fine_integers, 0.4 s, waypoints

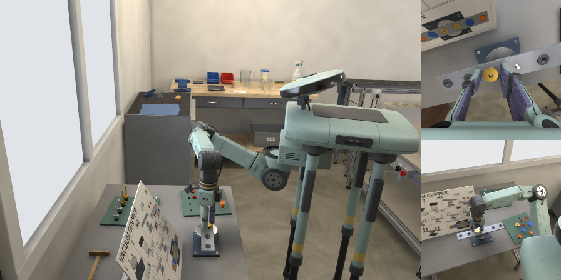R 451 337 120, 0 0 -100, -2 -100 0, 37. Base. Camera 232 1404 860, 19 -91 -36, -98 -21 4
45081,33706,12024,-31403,266,-18,3711,0,0,0

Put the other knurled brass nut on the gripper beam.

45654,31632,15621,-31337,-1956,-25,4012,5,2,1
